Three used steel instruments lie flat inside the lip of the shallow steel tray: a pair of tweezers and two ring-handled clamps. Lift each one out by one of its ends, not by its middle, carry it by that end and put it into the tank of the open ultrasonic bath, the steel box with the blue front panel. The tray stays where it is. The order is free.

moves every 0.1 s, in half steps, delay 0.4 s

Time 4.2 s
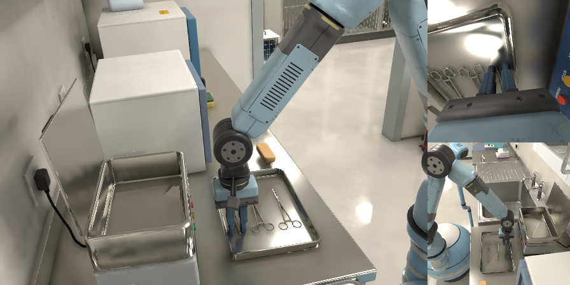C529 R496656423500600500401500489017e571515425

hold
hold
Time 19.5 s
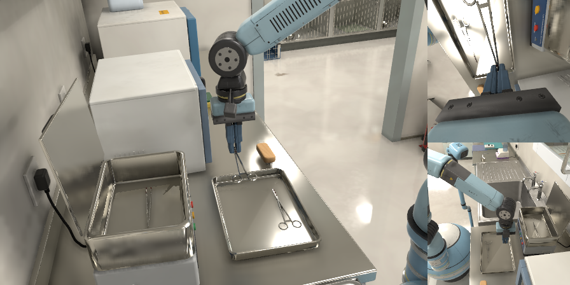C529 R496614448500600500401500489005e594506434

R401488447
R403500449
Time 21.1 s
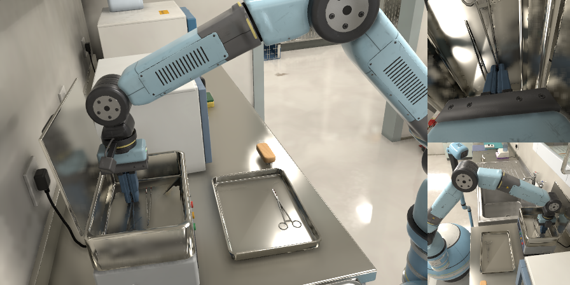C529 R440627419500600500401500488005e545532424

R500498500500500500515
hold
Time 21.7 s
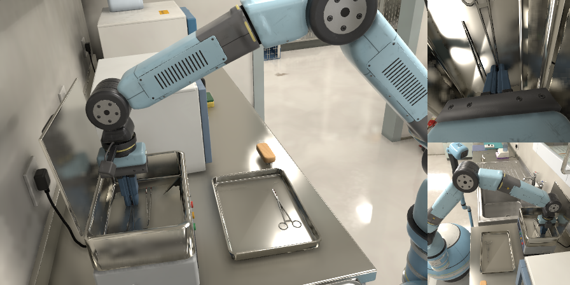C529 R439628419500600500401500488005e544533424

hold
hold
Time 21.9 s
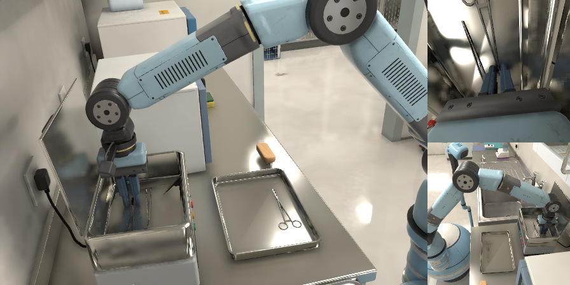C529 R439628419500600500401500488017e544533424

R504484500
R510466503
R518438507
R527420512
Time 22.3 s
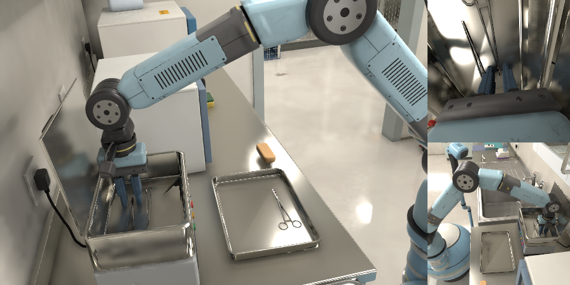C529 R439628419500600500401500488020e544533424

R543410519
R558416526
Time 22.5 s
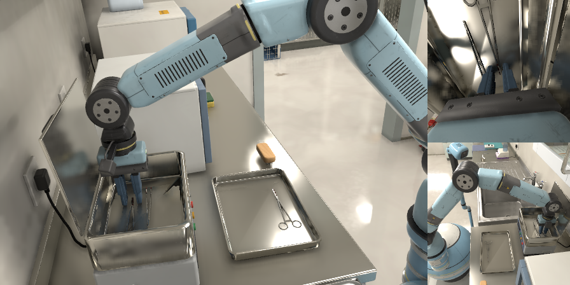C529 R440627419500600500401500488020e544532424

R576430535
R588448538
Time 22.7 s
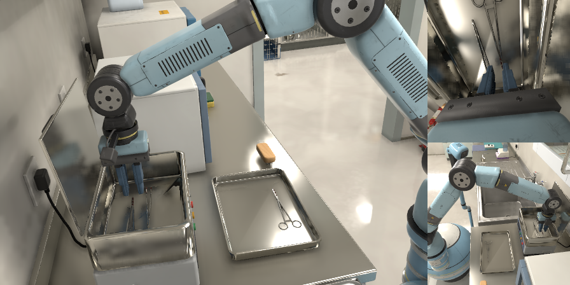C529 R441622420500600500401500488020e547530425

R595468543500498500500
R597486545
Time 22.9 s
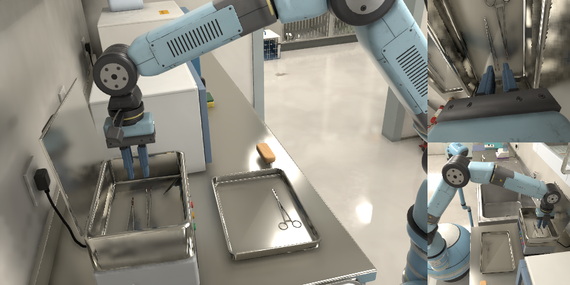C529 R447610422500600500401500488020e553526426

R599502545
R599512543
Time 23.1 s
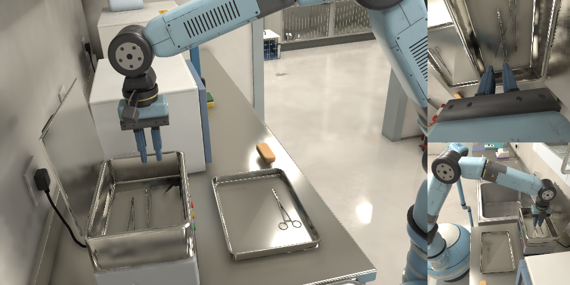C529 R453605425500600500401500488020e561520427

R597522545
R595530543500498500500
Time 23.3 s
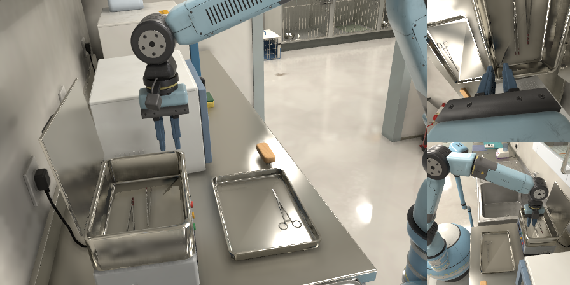C529 R466601431500600500401500487020e571515429

R589542540
R586552538
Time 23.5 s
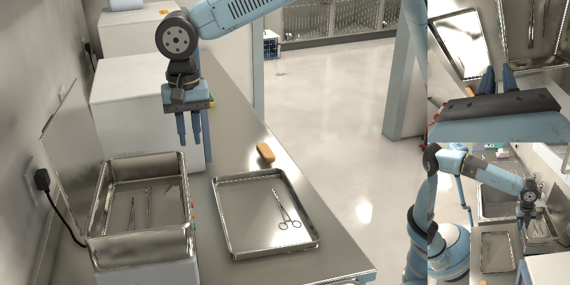C529 R476602436500600500401500487020e580511431

R580564536500498498500
R574572533
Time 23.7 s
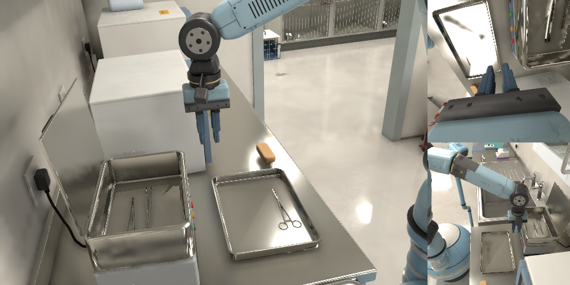C529 R486605441500600500401500487020e588508432

R564580531
R560584528
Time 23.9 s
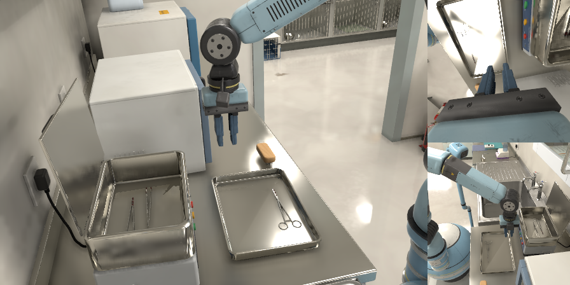C529 R493609444499600500401499486020e595506433

R554584524
R547580521e476506500
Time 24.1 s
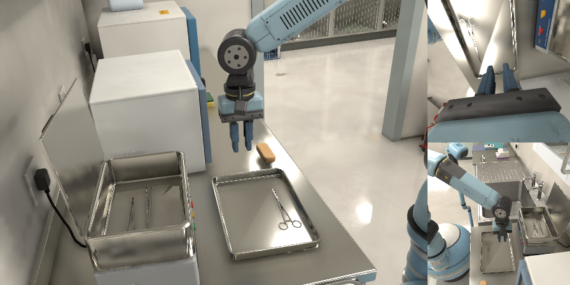C529 R504618449500600500401500485020e600505434

R537568517
R529554512
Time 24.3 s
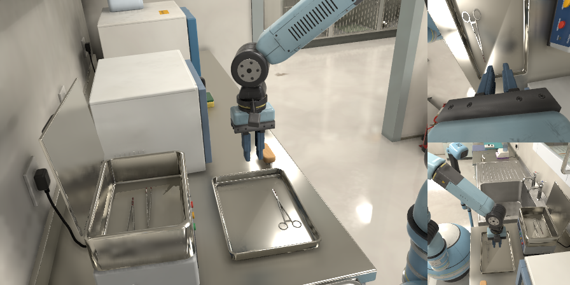C529 R511627452500600500401500485020e601504435

R521536510
R514522505
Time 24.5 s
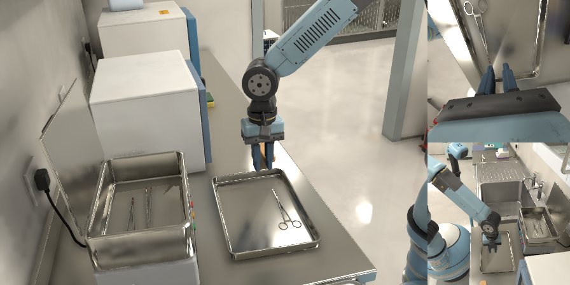C529 R516636455500600500401500485020e599505435

hold
R502500500
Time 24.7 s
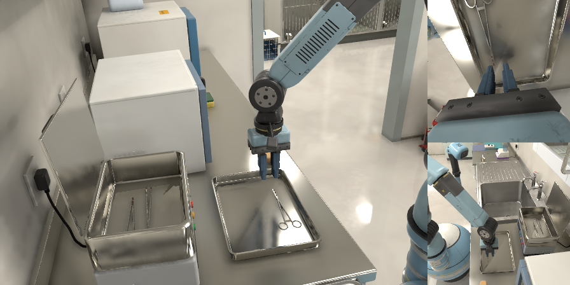C529 R520643456500600500401500485020e596505435

hold
hold
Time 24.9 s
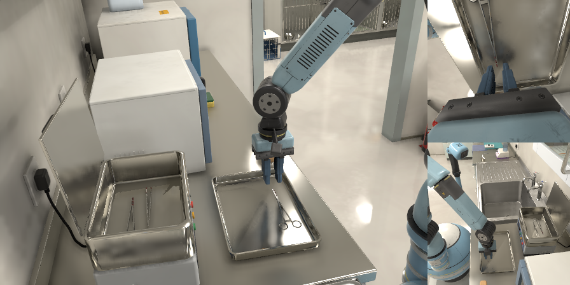C529 R521646457500600500401500485020e595506436

R502508498
R502520498
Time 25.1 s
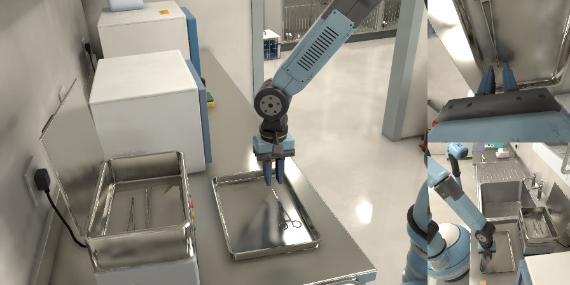C529 R522647457500600500401500485020e594506436

R502530498
R502532498500502500500
R500526498
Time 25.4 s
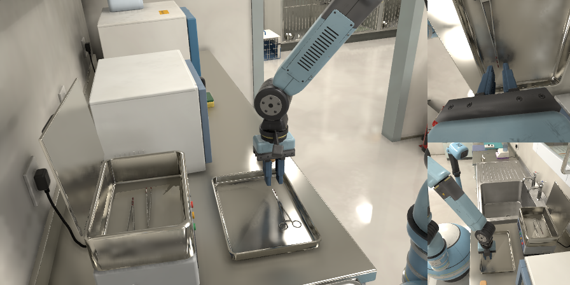C529 R522647457500600500401500485020e594506436

R500514500
R500504500
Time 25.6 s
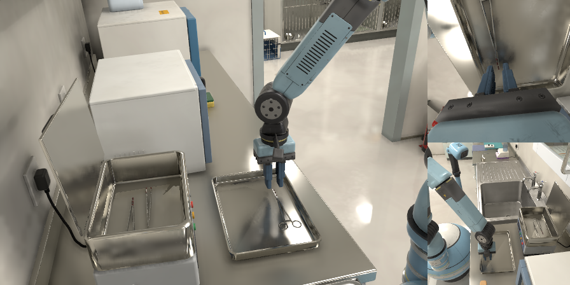C529 R523650457500600500401500485020e592507436

hold
hold
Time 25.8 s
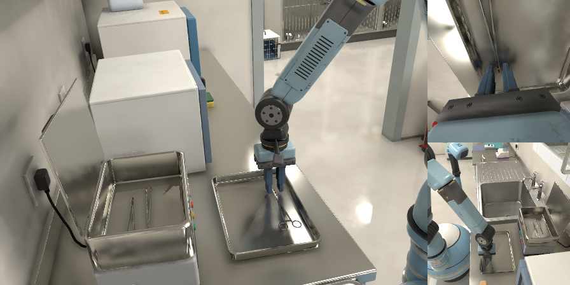C529 R523653457500600500401500486020e589507437

hold
R500498498500500500480
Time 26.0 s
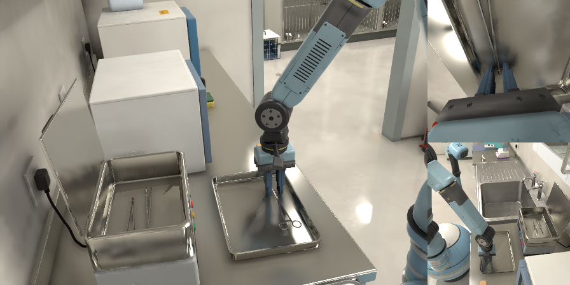C529 R523655457500600500401500486020e587508437

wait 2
R502498500
hold
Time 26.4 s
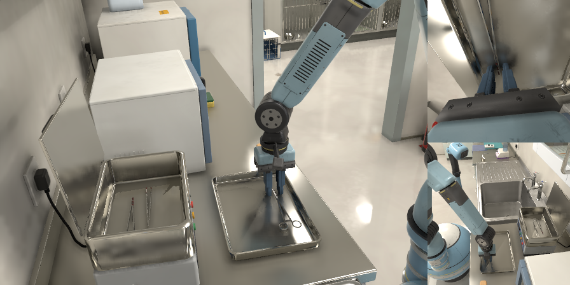C529 R523655457500600500401500486020e587508437

hold
R500492500
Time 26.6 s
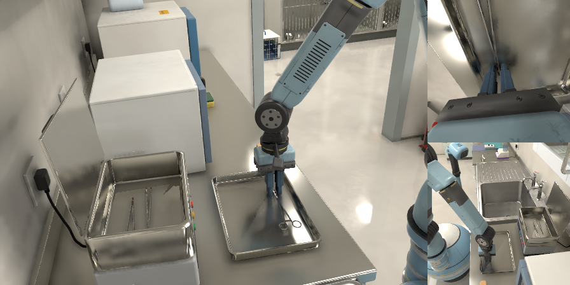C529 R523656457500600500401500486013e587508437

R500478500
R500458498
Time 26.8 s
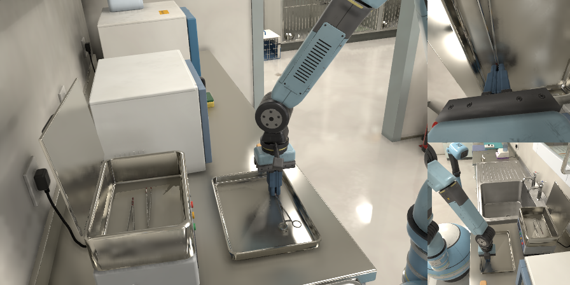C529 R523656457500600500401500486004e587508437

R500436498
R500434500
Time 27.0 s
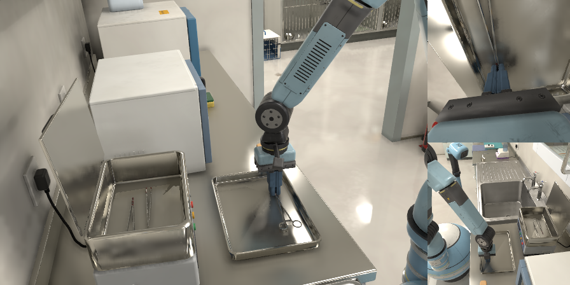C529 R523655457500600500401500486004e587508437

R500448500
R500470500
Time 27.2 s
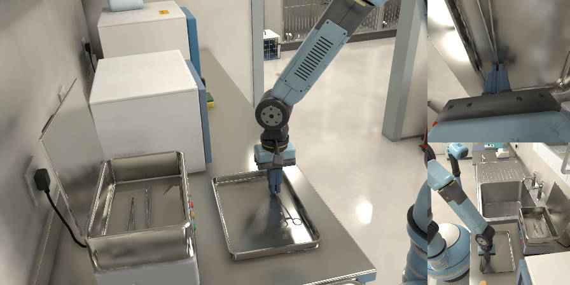C529 R523653457500600500401500486004e589508437

R500486500
hold
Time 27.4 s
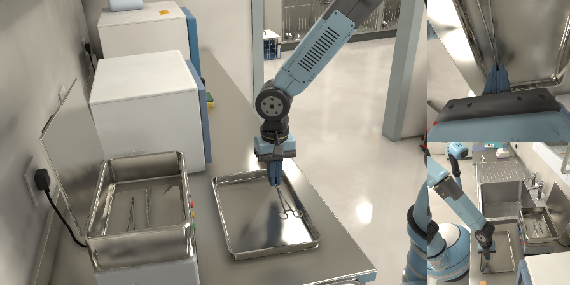C529 R523646457500600500401500486004e594506436

hold
hold
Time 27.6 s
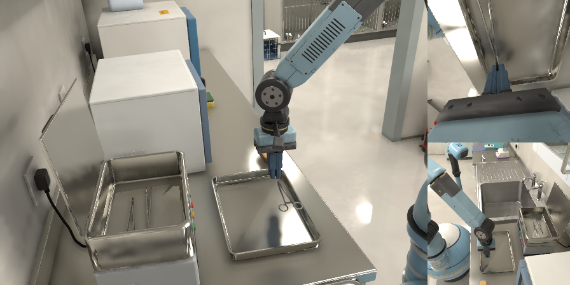C529 R523642457500600500401500486004e599505436

R492486493
R483472489
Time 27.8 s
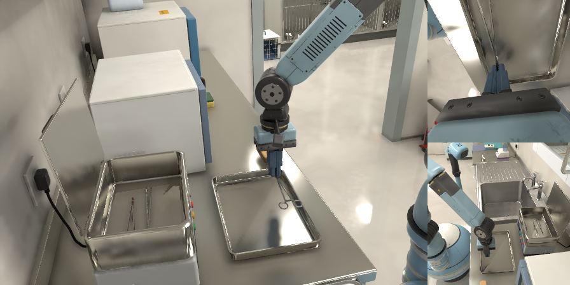C529 R523641457500600500401500486004e600505436

R467450482
R454432477
R444420470
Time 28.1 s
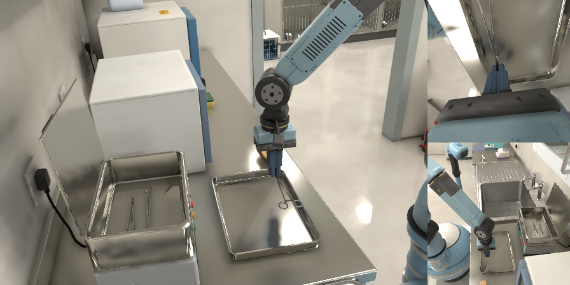C529 R523640457500600500401500486004e600505436

R440416468
R434418465
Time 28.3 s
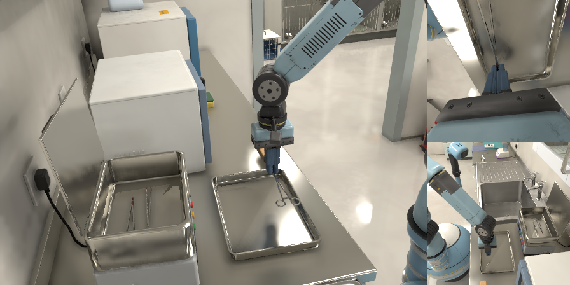C529 R521638456500600500401500486004e601504435

R430422463500502500500
R425430461
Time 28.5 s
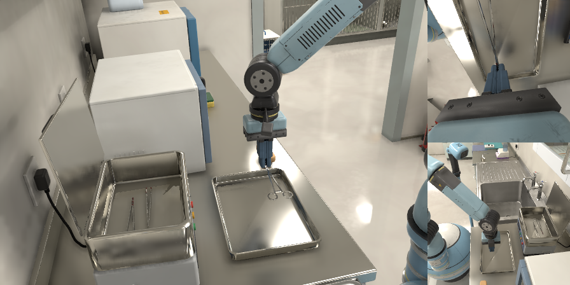C529 R515629453500600500401500486004e602504435

R423434458
R417444456
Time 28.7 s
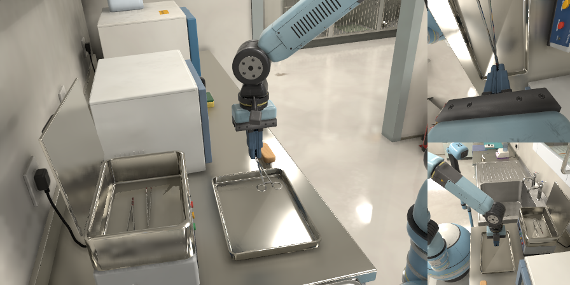C529 R508620450500600500401500486004e602504434

R413452454
R407462451e429522483
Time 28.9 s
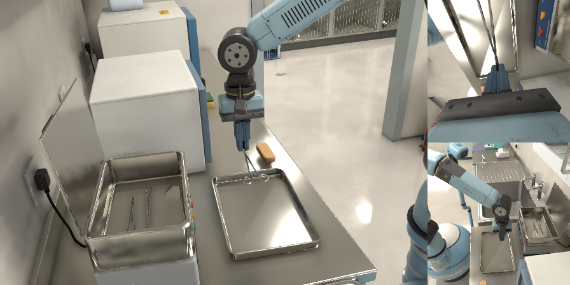C529 R501612446500600500401500487004e600504433

R407470451
R405482449
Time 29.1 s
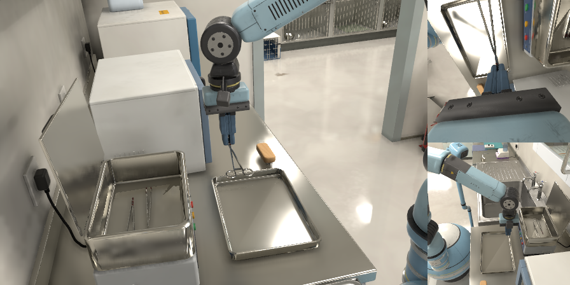C529 R492606441500600500401500487004e596505433

R409492453500502502500
R421514458
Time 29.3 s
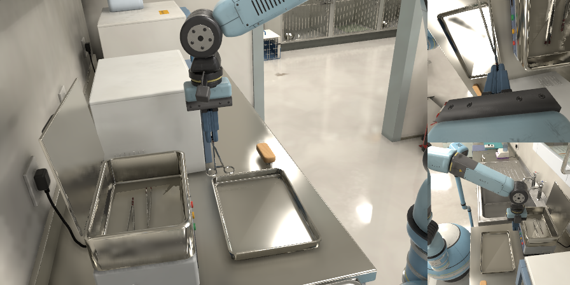C529 R483601436500600500401500487004e590507432

R440534468
R465564482
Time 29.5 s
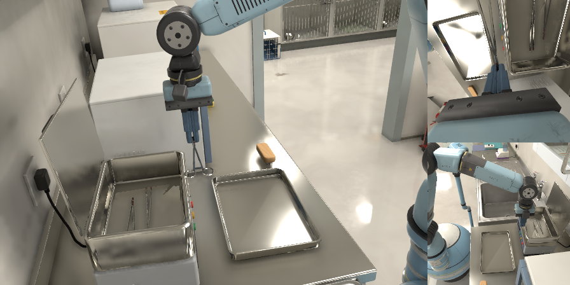C529 R473599431500600500401500487004e582510430

R485586491
R496590498
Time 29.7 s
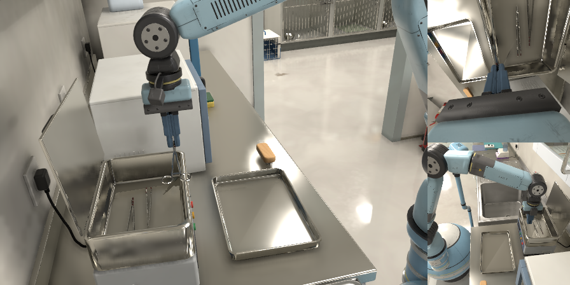C529 R463599426500600500401500488004e573513428

R500578500
R502562500
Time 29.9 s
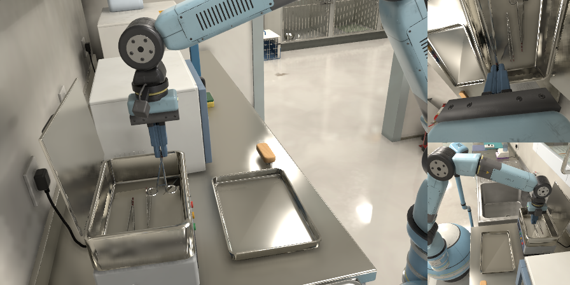C529 R459602424500600500401500488004e567517427

R500548500
R500532500
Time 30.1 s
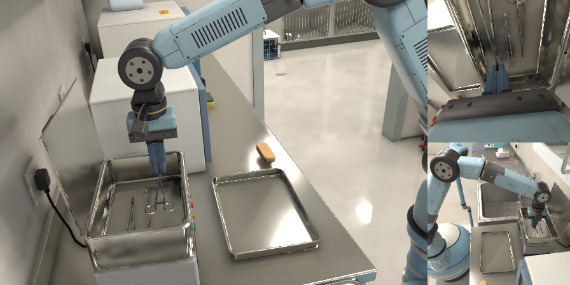C529 R457614423500600500401500488004e563519426

R500518500
R502506498
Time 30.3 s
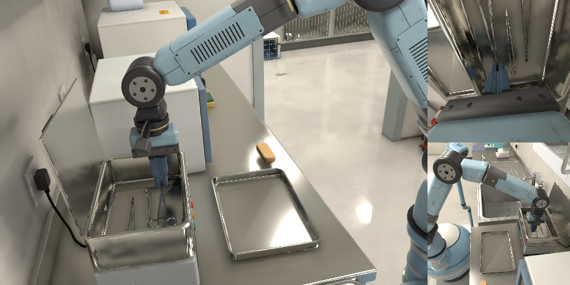C529 R456622423500600500401500488004e560521426

hold
hold
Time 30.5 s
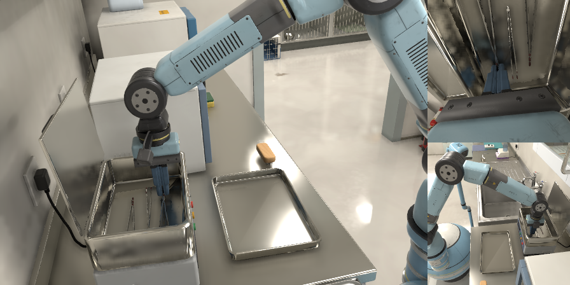C529 R457627423500600500401500488004e558522426

R500498500
R500498500500500500517
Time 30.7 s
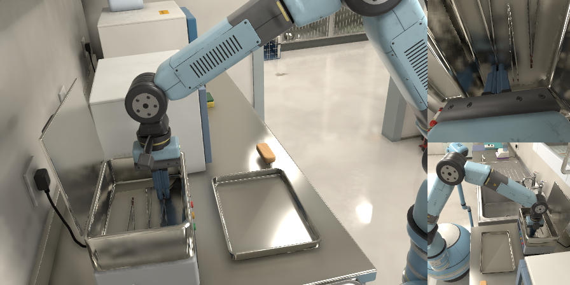C529 R456628423499600500401500488004e558522426

hold
hold
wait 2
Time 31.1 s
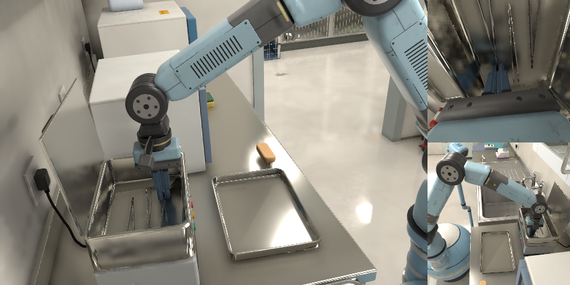C529 R457628423500600500401500488004e558522426

hold
R500496500
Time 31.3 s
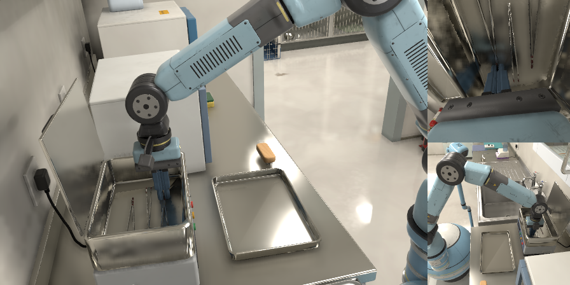C529 R457628423500600500401500488007e557522426

R500484500
R500468500
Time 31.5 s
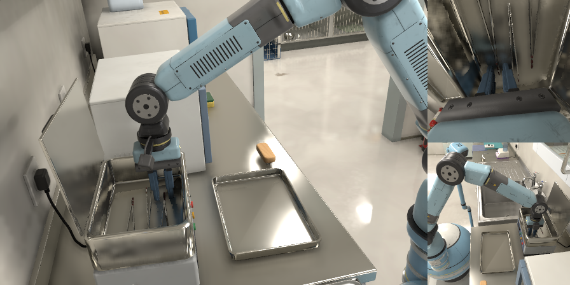C529 R457628423500600500401500488021e557522426

R500440498
R500418498
R504404500
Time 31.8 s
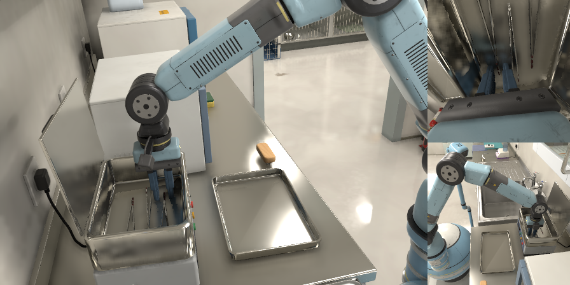C529 R457628423500600500401500488021e557522426

R512404501
R538422505
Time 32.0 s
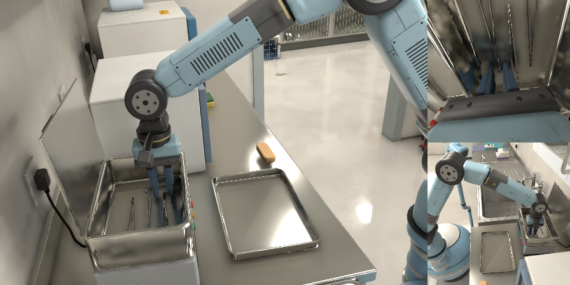C529 R457625423500600500401500488021e559522426

R564446507
R587468510
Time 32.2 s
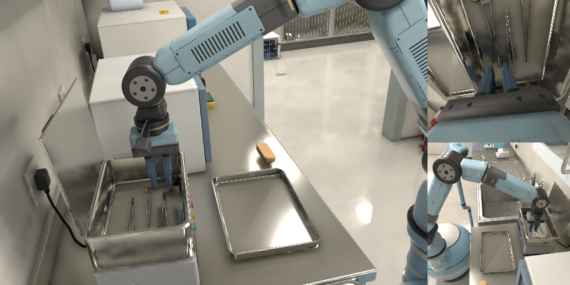C529 R457617423499600500401499488021e561520427

R601482511500500498500
R607488514
